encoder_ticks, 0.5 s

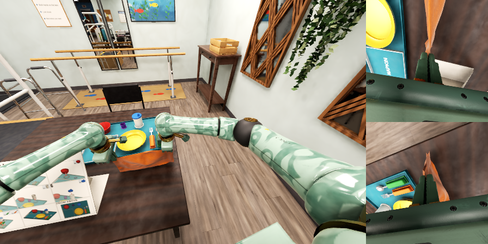R joints 73 19 -83 82 89 -100 -161, 532 -80 165, 19 -3 -98, -95 26 -19, 2. L joints 71 33 -78 83 89 -92 155, 560 183 166, 20 -2 -98, -95 22 -20, 2. Torso joints 376. Base. Head -18 40. Camera 134 -27 678, 73 -24 -64, -31 -95 0
2873,2265,1107,2984,3062,911,220,2,2854,2418,1158,2993,3061,997,3814,2,376,0,0,2048,1841,2503

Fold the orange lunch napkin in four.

2822,2290,1072,3074,3052,911,295,0,2810,2472,1114,3093,3050,1013,3871,0,376,0,0,2048,1841,2503
